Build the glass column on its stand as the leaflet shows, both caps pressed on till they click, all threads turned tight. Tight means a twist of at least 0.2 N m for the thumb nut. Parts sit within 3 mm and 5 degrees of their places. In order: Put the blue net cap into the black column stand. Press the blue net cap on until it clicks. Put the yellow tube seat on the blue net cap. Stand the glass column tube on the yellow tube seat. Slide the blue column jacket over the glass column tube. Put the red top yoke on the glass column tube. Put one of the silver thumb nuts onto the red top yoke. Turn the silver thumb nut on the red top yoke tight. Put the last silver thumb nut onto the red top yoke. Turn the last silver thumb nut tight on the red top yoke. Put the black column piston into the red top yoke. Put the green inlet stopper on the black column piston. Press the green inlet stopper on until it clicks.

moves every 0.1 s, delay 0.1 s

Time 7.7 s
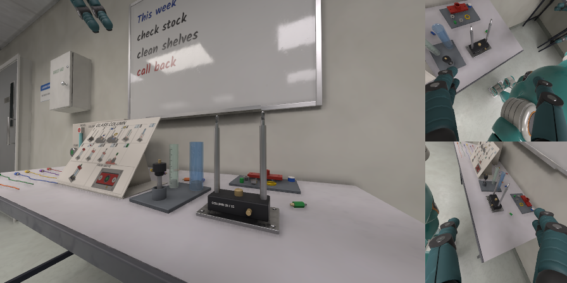C499 R560460259453552571566467568126t500425646i512574647m488574647e633481188 L459441297561579509545475414126t500575645i512426647m488426647e376452280 E530499

hold
R500498500 L500498500e499497497
R500492499e499489492 L500492499e498490493
R500484499501500500500e498479487 L499484498e497482490
R499477499e497472486 L499477498501500500500e498477491
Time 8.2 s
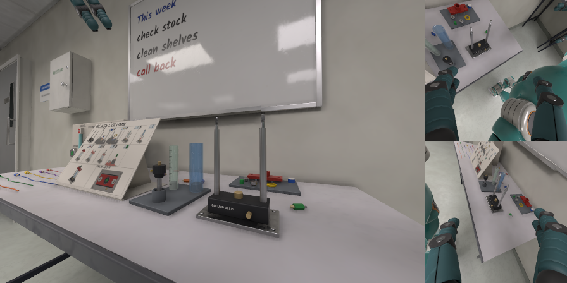C499 R559459258453552572566467567126t500425646i512574647m488574647e632479185 L459440296561579509545475414126t500575645i512426647m488426647e375451278 E530499

R499475499e497470489 L499475499e499476495
R500477499500500499500e497474491 L499478499e498478497
R500479499e497477492 L499480499500500499500e496478493
R499478499501500500500e496476491 L500478499501500499500e496475491
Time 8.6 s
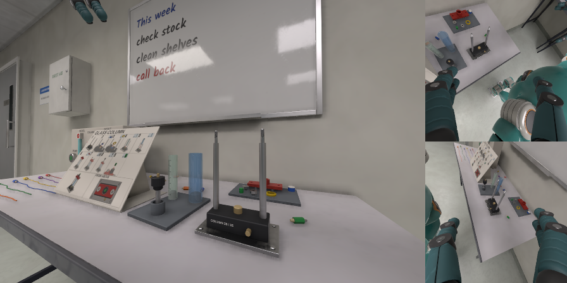C499 R558458257453552572566466567126t500425646i512574647m488574647e630477180 L458440294562578509544475414126t500575645i512426647m488426647e374450274 E530499

R499478499e496476491 L500478499e496474491
R500479500e496476491 L500479499e496474491
R500479500e495475490 L500479500e496474491
R500480500e495476490 L500480500e496474491
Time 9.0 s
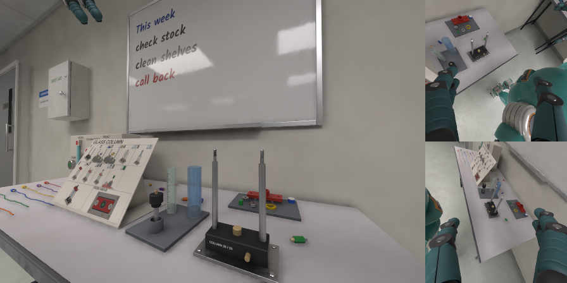C499 R557459255453551572566465567126t500425646i512574647m488574647e628477174 L457441293562578510544476414126t500575645i512426647m488426647e372449270 E530499

R500483500500500499500e495478490 L500482500e495475490
R500483500e494477489 L500483500e495474490
R501486501499500500500e493478487 L501486502e494473489
R502492503499500501500e493482486 L502491504499500501500e494474489
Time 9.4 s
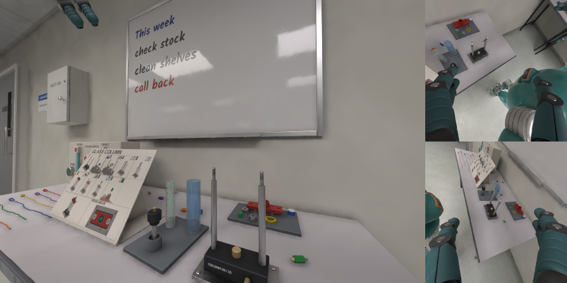C499 R557462254453551572565465567126t500425646i512574647m488574647e626479170 L457444292562578510544476414126t500575645i512426647m488426647e370451266 E530499

R502500504498500501500 L502499504498500501500e497483492
L502503503
R500502501
hold
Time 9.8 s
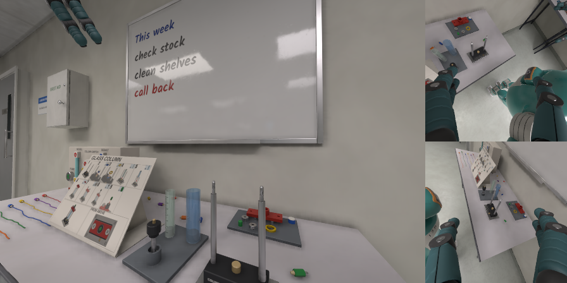C499 R558468255453552571566467568126t500425646i512574647m488574647e623480166 L457449293561579508544474414126t500575645i512426647m488426647e368449263 E530499

hold
E499502
E494519
E485547
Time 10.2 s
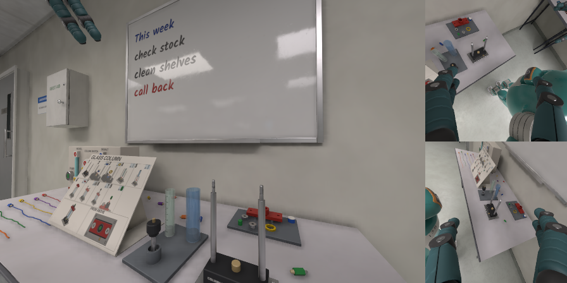C500 R557467256452552571565467568126t500425646i512574647m488574647e624480167 L457449292561579509545475414126t500575645i512426647m488426647e368449262 E529500

E477574
E473586
E476576
hold
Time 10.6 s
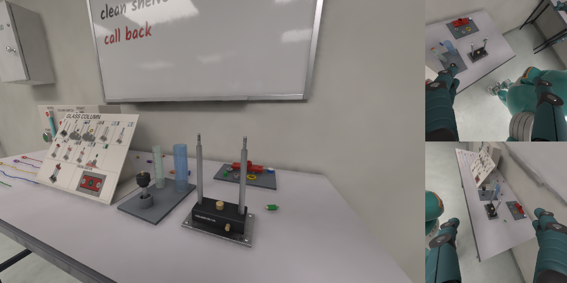C519 R554460260446552566558467574126t500425646i512574647m488574647e629472179 L450441287560579515553475419126t500575645i512426647m488426647e365441248 E523518

hold
hold
hold
hold
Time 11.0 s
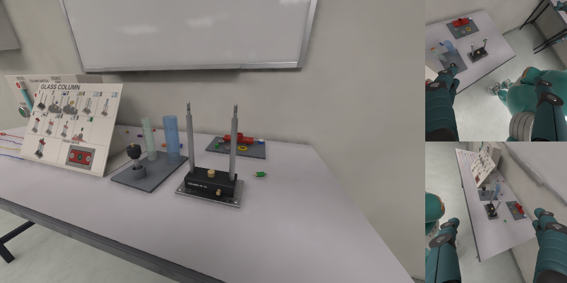C523 R553458262444552564556467576126t500425646i512574647m488574647e631470182 L449439286559579516555475421126t500575645i512426647m488426647e365439244 E522523

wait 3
L501500500499499500500
L502500500498499499500
L505500500496498498500
L507499500494496496500
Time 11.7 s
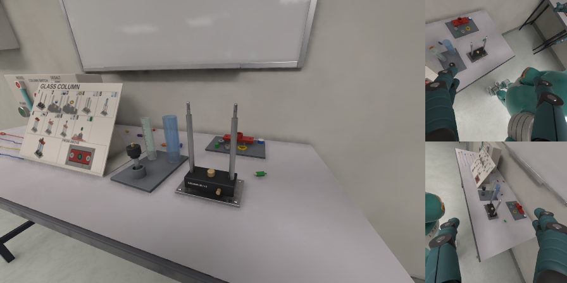C523 R553458262444552564556467576126t500425646i512574647m488574647e631470182 L450439286560579515556473422126t500575645i512426647m488426647e365439245 E522523

L509499500492495495500
L511499501490494495500
L514499500488494494500
L516498500486492493500
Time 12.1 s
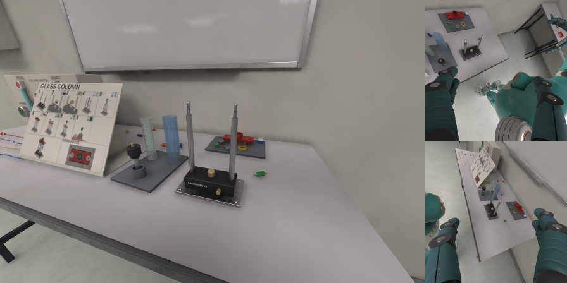C523 R553458262444552564556467576126t500425646i512574647m488574647e631470182 L455438286565575509560456433126t500575645i512426647m488426647e366438248 E522523

L517498500483491493500
L518498501480490492500
L520497501478489491500
L521497501476488492500
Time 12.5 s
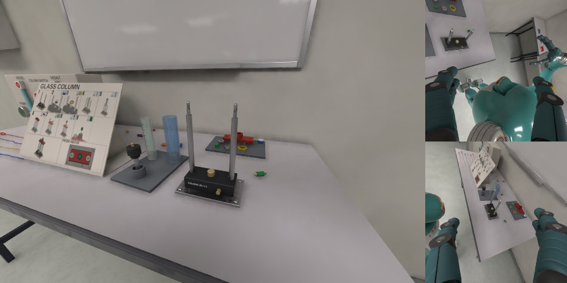C523 R553458262444552564556467576126t500425646i512574647m488574647e631470182 L463438286573568498562433458126t500575645i512426647m488426647e367438252 E522523

L522496502473488492500
L522495503470487492500
L522495504468486492500
L523494504465486493500
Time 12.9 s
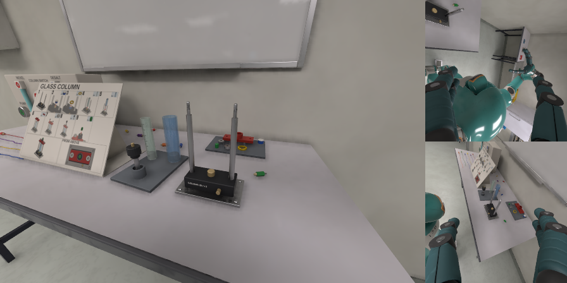C523 R553458262444552564556467576126t500425646i512574647m488574647e631470182 L473435287582556486557418503126t500575645i512426647m488426647e369438259 E522523

L523494506462486494500
L522494508460485495500
L522494510457485495500
L521494512455486496500
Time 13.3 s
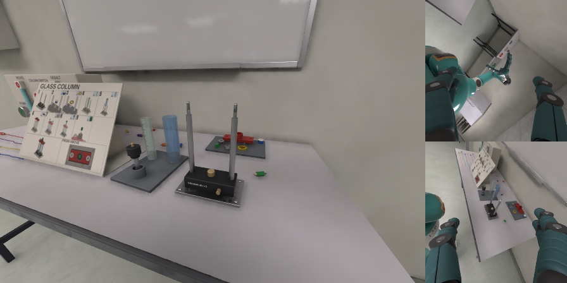C523 R553458262444552564556467576126t500425646i512574647m488574647e631470182 L483432290590537476543433561126t500575645i512426647m488426647e372440267 E522523

L520495516453487497500
L519495519451488497500
L518497521449488498500e507512518
L517499524447489498500e506514517
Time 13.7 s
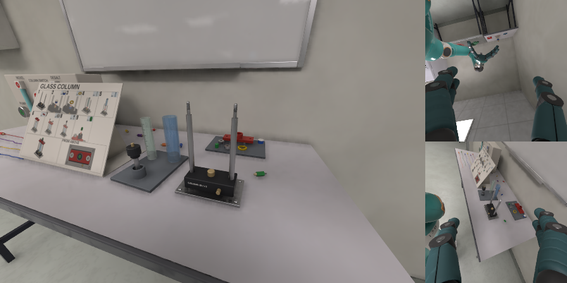C523 R553458262444552564556467576126t500425646i512574647m488574647e631470182 L491430298596515474527492596126t500575645i512426647m488426647e375444275 E522523

L516501527446490498500e506516517
L514502530445491497500e506517516
L513504535444491496500e506517514
L513504541442489494500e506519514
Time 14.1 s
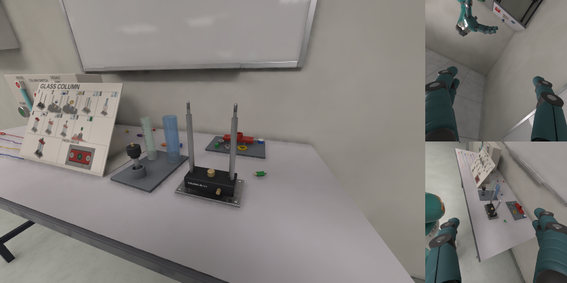C523 R553458262444552564556467576126t500425646i512574647m488574647e631470182 L498430311599492485516566574126t500575645i512426647m488426647e377451282 E522523

L511504548442487492500e507519514
L507505553445484490500e506519512
L502508554451483489500e505518510
L497510550456483489500e506517509
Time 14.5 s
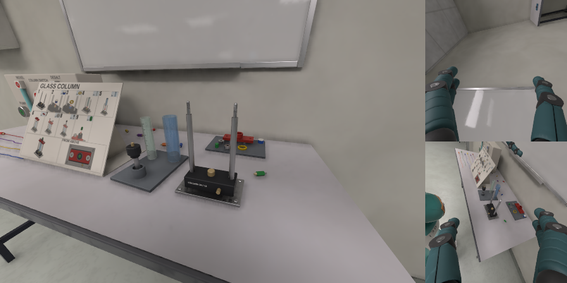C523 R553457262444552564556467576126t500425646i512574647m488574647e631470182 L501432334596479519520598507126t500575645i512426647m488426647e380459287 E522523

L494515546459483490500
L491523543460483490500
L489527539462483491500e504515506
L487531534464483491500e504512505
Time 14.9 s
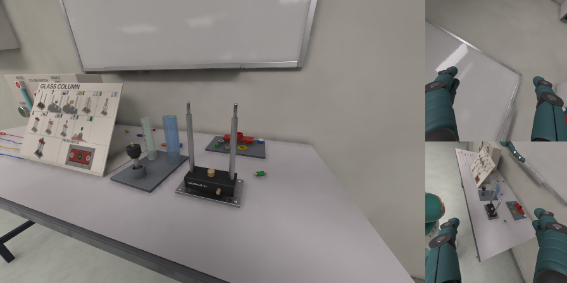C523 R553458262444552564556467576126t500425646i512574647m488574647e631470182 L497442354584488552538582458126t500575645i512426647m488426647e382466290 E522523

L486533528466483492500e505511505
L485535523468484493500e504513504
L484536518470485493500
L484537514472486494500
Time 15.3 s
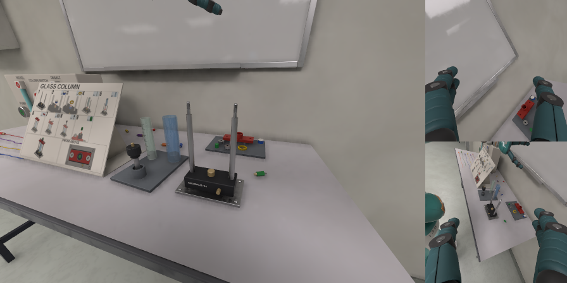C523 R553458262444552564556467576126t500425646i512574647m488574647e631470182 L491455363572506570556554438126t500575645i512426647m488426647e384470292 E522523

L485536509474486495500
L486533505476487496500e504511503
L488532502479488497500
L488530500481489497500
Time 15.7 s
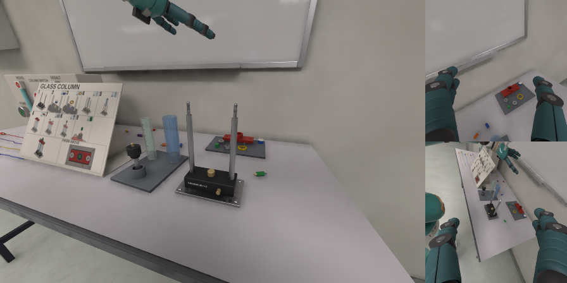C523 R553458262444552564556467576126t500425646i512574647m488574647e631470182 L485471367558529576572524435126t500575645i512426647m488426647e385474293 E522523

L489526498483490498500
L490522497485491499500e503507502
L492519496488493499500e503508502
L493516497490494499500e502506501
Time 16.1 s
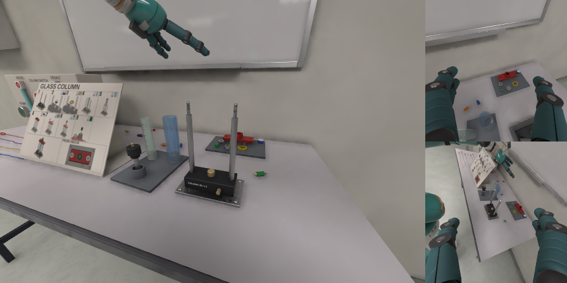C523 R553458262444552564556467576126t500425646i512574647m488574647e631470182 L480483366548547574582505443126t500575645i512426647m488426647e386478293 E522523

L494512497492495500500e501503501
L496507497495496500500
L498506498497498500500
hold
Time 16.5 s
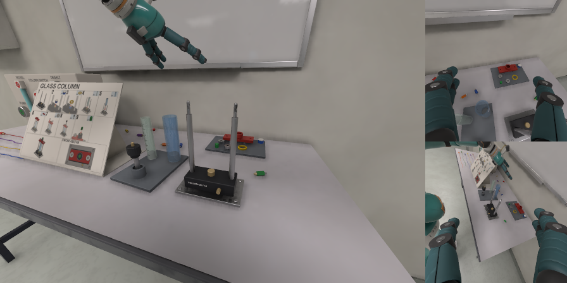C523 R553457262444552564556467576126t500425646i512574647m488574647e631470182 L478487365544553572585500448126t500575645i512426647m488426647e386479294 E522523

hold
hold
R509505507500505502500t500506500i500494500m500494500
R519510515499511504500t500512500i500488500m500488500
R528514522498516505500i500489500m500489500
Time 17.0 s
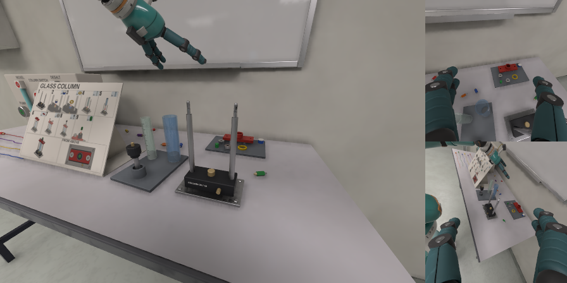C523 R557460265447551568563469572120t500431646i512568647m488568647e631472181 L478487365544553572585500447126t500575645i512426647m488426647e386479294 E522523

R534517527498519505500t500510499i500490499m500490499
R537519530498520506500t500507500i500489500m500489500
R537520531498521506500t500506500i500489500m500489500
R535518529499520506500t500506500i500488500m500488500
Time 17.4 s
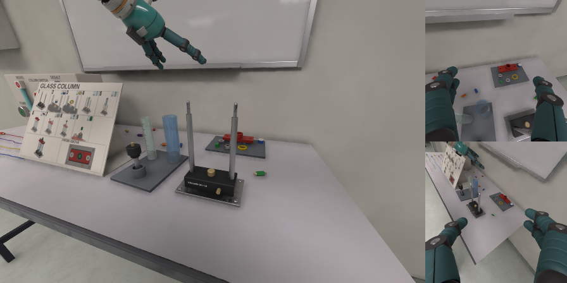C523 R570466276462550578580476555098t500441646i512556647m488556647e630473177 L478487365544553572585500447126t500575645i512426647m488426647e386479294 E522523

R532517527499519505500t500506500i500489500m500489500
R527514523499516505500t500507500i500489500m500489500
R524512520499514504500t500508500i500488500m500488500
R527514522498515504500t500509500i500489500m500489500
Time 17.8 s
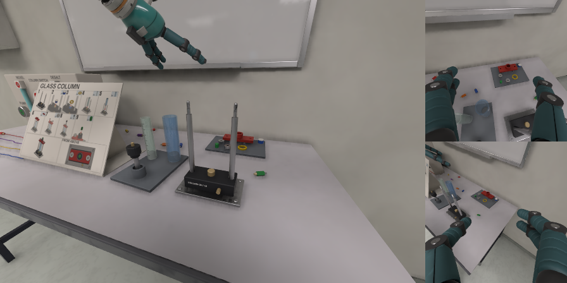C523 R584473287479549585593484532078t500448646i512543647m488543647e630472177 L478487365544553572585500448126t500575645i512426647m488426647e386479294 E522523

R531516527498518505500t500509500i500495500m500495500
R534518531498520506500t500509500i500496500m500496500
R536519532498521506500t500509500
R535519530499520506500t500502500i500497500m500497500
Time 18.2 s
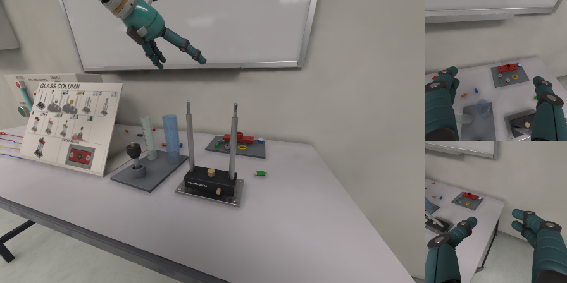C523 R600481301501551586600494503057t500460646i512535647m488535647e631477188 L478487365544553572585500448126t500575645i512426647m488426647e386479294 E522523

R532517528499519506500t500510498i500489498m500489498
R525513522499515504500t500501500i500499500m500499500
R517509515499510502500t500511498i500493499m500493499
R509504507499505501500t500500501i500504501m500504501
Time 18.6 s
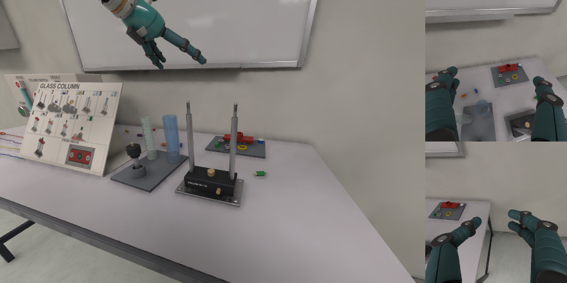C523 R612487310516553583598500481047t500466645i512529646m488529646e629484198 L478487365544553572585500448126t500575645i512426647m488426647e386479294 E522523

hold
Rt500497501
hold
hold
Ri500501500m500501500 B501500506
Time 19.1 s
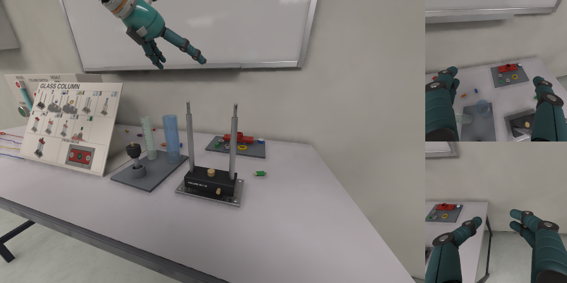C523 R613487311517553583598500480049t500466646i512532647m488532647e629484199 L478487365544553572585500447126t500575645i512426647m488426647e386479294 E522523

B503499516
B506498528
R500501501 B508498540
B510497550
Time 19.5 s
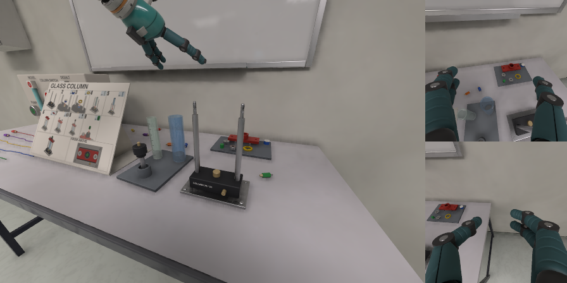C523 R613487311517553583598500480050t500466646i512533647m488533647e629484202 L478487365544553572585500448126t500575645i512426647m488426647e385479292 E522523

B512497559
B514497566
B515497572
B515496576
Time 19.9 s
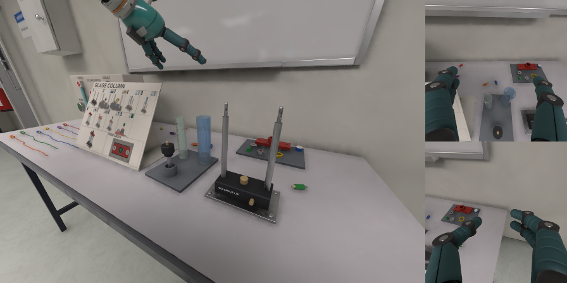C523 R613487311517553583598500480050t500466646i512533647m488533647e629484203 L477487365544553572585500447126t500575645i512426647m488426647e384479291 E522523

B515496578
B516496579
B516496577
B515496575
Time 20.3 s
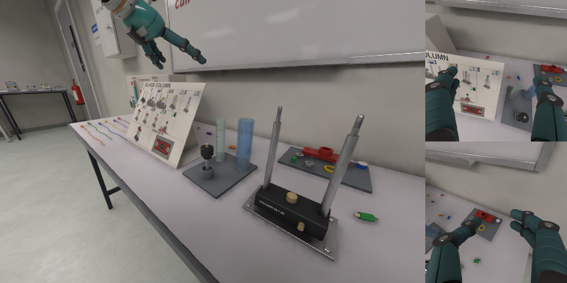C523 R613487311517553583598500480050t500466646i512533647m488533647e630484204 L477487365545553572585500447126t500575645i512426647m488426647e384479291 E522523

B514497569
B513497562
B511497554
B509498545
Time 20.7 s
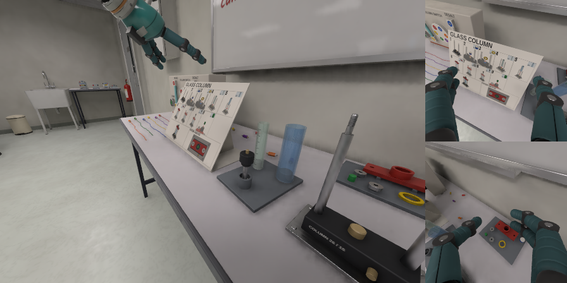C523 R613487311517553583598500480050t500466646i512533647m488533647e629484199 L478487365545553572585500447126t500575645i512426647m488426647e386479294 E522523

B507498534
B504499523
B502499511
hold
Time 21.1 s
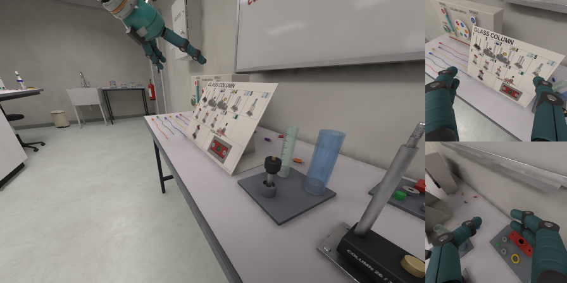C523 R613487311517553583598500480050t500466646i512533647m488533647e629484198 L478487365545553572585500447126t500575645i512426647m488426647e386479293 E522523

hold
hold
hold
hold
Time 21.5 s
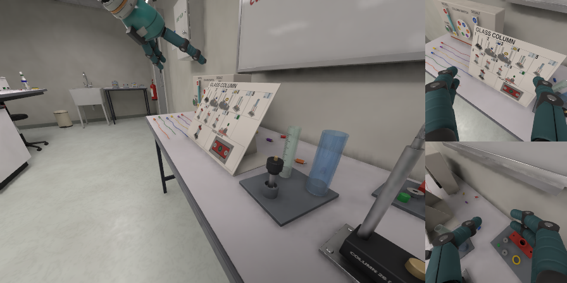C523 R613487311517553583598500480050t500466646i512533647m488533647e629484199 L478487365544553572585500447126t500575645i512426647m488426647e386479294 E522523

E490500
E466499
E433498
E400497
E374496
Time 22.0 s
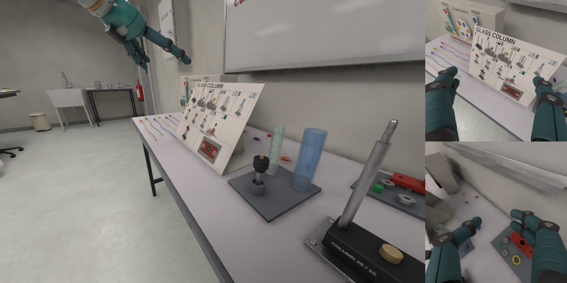C523 R602487323507553584600500491050t500466646i512533647m488533647e631484214 L462487361536553577591500458126t500575645i512426647m488426647e379479280 E515523

E359496
E356496
E367496
E390496
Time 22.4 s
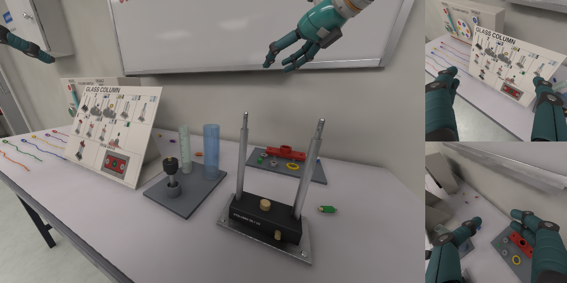C522 R535488362461553575589500546050t500466646i512533647m488533647e618484285 L396488319489553584599500513126t500575645i512426647m488426647e370480206 E483522

E424497
hold
hold
hold
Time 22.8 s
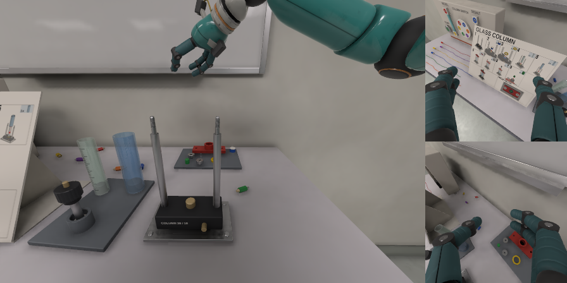C521 R480488365435553555565500576050t500466646i512533647m488533647e587485326 L368488272458553574587500550126t500575645i512426647m488426647e387480158 E460521

hold
hold
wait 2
R506509504498499496500t500505500i500495500m500495500
R512519508496497492500
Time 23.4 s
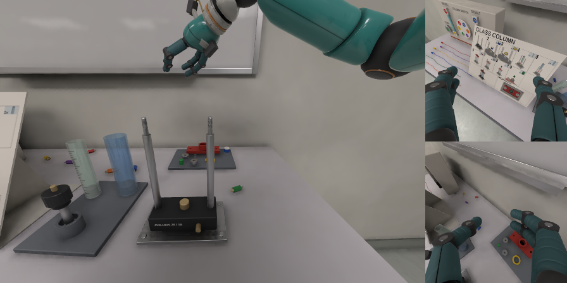C521 R477488364434554553563500578050t500466646i512533647m488533647e585485327 L367488269456553573586500551126t500575645i512426647m488426647e389480155 E459521

R519528513494495488500t500506500i500494500m500494500
R523535516492494485500t500504499i500497499m500497499
R525538517491494484500t500511497i500491498m500491498
R525539517491494483500t500501500i500499500m500499500
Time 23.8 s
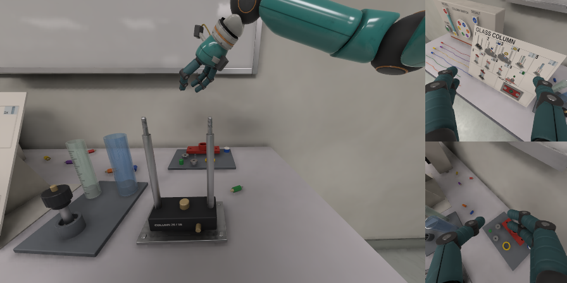C521 R488504371444573540556497583035t500474645i512526646m488526646e588483326 L367488269456553573586500551126t500575645i512426647m488426647e389480155 E459521

R523536516491494484500
R520533514492495485500
R518528512493496487500
R516525511494496489500
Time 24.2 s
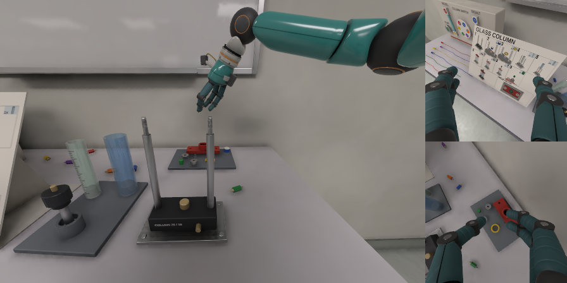C521 R497518377459587527548496588036t500473646i512526647m488526647e585483327 L367488269456553573586500552126t500575645i512426647m488426647e389480155 E459521

R517528512494495488500
R521534515493495485500
R523537517492494484500
R524539517491494484500
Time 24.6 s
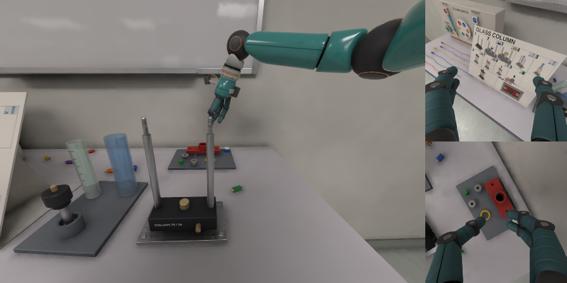C521 R506532383476596514540497592036t500473646i512526647m488526647e578486329 L367488269456553573586500552126t500575645i512426647m488426647e389480155 E459521

R523538516492494484500
R521534514493495485500
R516526511494496488500
R511518508496497492500
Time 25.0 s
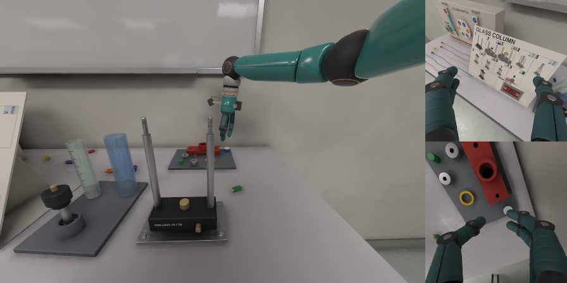C521 R515547388495600501532500595036t500473646i512526647m488526647e566488331 L367488269456553573586500552126t500575645i512426647m488426647e389480155 E459521

R505509504
R502503501500500498500
hold
hold
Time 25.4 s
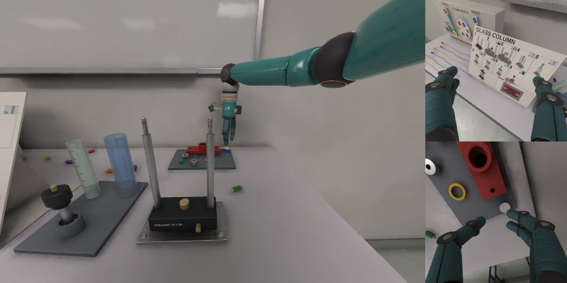C521 R517549390499600500531500595036t500473646i512526647m488526647e563489331 L367488269456553573586500551126t500575645i512426647m488426647e389480155 E459521

hold
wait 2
R499509507
R499518513
R499522512500499500500
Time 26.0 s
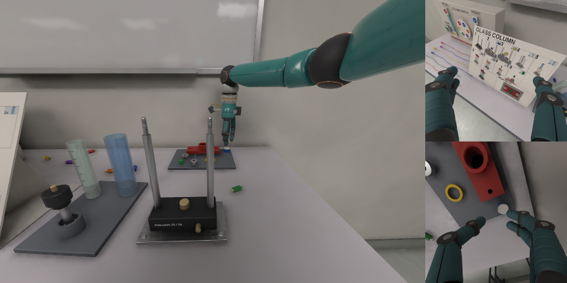C521 R517553392499600500532500595036t500473646i512526647m488526647e559490331 L367488269456553573586500552126t500575645i512426647m488426647e389480155 E459521

R499520508
R499518504
R500515501
hold
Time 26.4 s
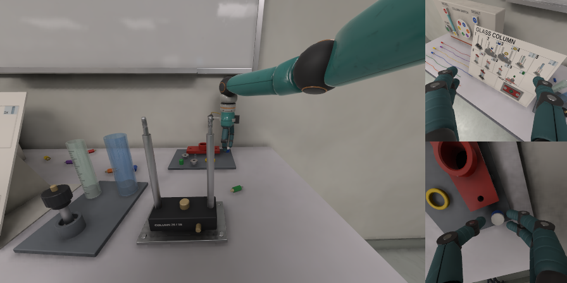C521 R516561394499600500531500595036t500473646i512526647m488526647e553492330 L367488269456553573586500551126t500575645i512426647m488426647e389480155 E459521

R501503500
hold
R500500500
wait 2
Rt500505500i500495500m500495500
hold
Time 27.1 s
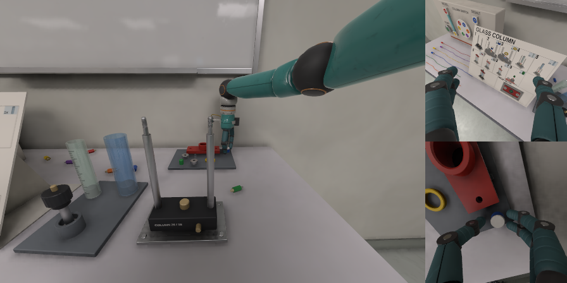C521 R517561394499600500531500595035t500474646i512525647m488525647e553493330 L367488269456553573586500551126t500575645i512426647m488426647e389480155 E459521

Rt500505500i500495500m500495500
Rt500505500i500495500m500495500
Rt500505500i500495500m500495500
Rt500505500i500495500m500495500
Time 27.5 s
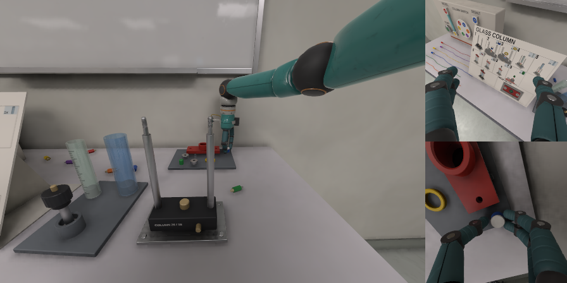C521 R517561394499600500531500595022t500480646i512519647m488519647e553493330 L367488269456553573586500551126t500575645i512426647m488426647e389480155 E459521

Rt500505500i500495500m500495500
Rt500501500i500494500m500499500
Rt500506497i500496498m500495498
Rt500512494i500492496m500491496
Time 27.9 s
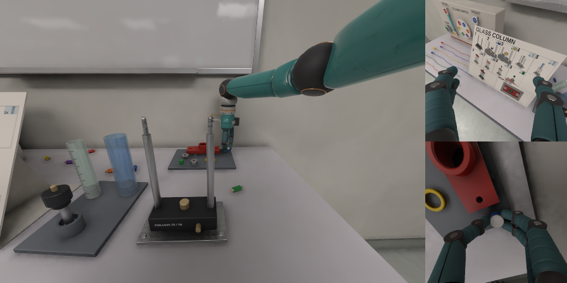C521 R517561395499600500531500595018t500482646i512516647m488517647e553493330 L367488269456553573586500551126t500575645i512426647m488426647e389480155 E459521

Rt500515494i500491496m500489496
Rt500511496i500492497m500492497
hold
hold
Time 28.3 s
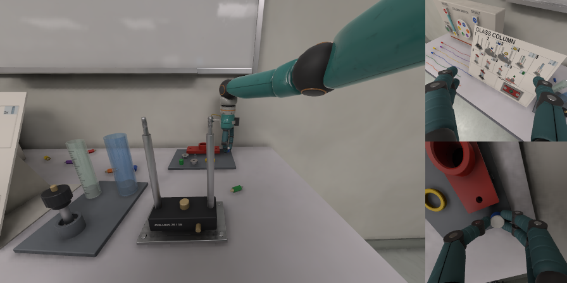C521 R517561395499600500531500595016t500483645i512516646m488516646e553493330 L367488269456553573586500551126t500575645i512426647m488426647e389480155 E459521

R500488499
R500475496
R500466490
R499466482500501500500e529487502
R494467472500503500500e530487501
